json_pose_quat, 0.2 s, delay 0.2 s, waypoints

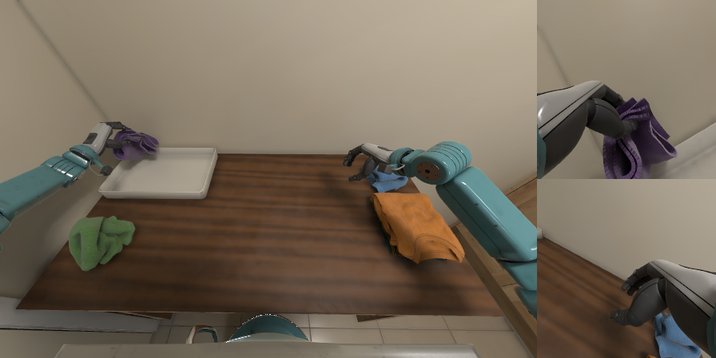R 538 -254 952, 16 34 -93, 99 0 17, 41, tips 15 19 124, 21 75 125, 4 75 125. L 695 504 966, 77 -21 -61, -62 0 -78, 6, tips 16 -38 124, 21 -59 125, 4 -58 125. Base. Head 0 49. Camera 150 0 1352, 66 0 -75, 0 -100 0
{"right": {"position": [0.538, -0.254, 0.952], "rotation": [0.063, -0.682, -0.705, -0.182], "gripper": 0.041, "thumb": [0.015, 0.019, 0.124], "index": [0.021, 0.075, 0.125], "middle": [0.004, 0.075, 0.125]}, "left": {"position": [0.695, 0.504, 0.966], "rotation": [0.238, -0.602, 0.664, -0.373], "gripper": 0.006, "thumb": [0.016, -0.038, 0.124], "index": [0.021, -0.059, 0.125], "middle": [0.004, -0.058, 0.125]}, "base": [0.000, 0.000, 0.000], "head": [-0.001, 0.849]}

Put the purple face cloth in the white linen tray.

{"right": {"position": [0.537, -0.253, 0.952], "rotation": [0.062, -0.682, -0.705, -0.185], "thumb": [0.015, 0.018, 0.124]}, "left": {"position": [0.675, 0.494, 0.936], "rotation": [0.230, -0.607, 0.668, -0.364], "gripper": 0.000, "thumb": [0.018, -0.054, 0.117], "index": [0.021, -0.047, 0.121], "middle": [0.004, -0.053, 0.122]}, "head": [0.001, 0.850]}
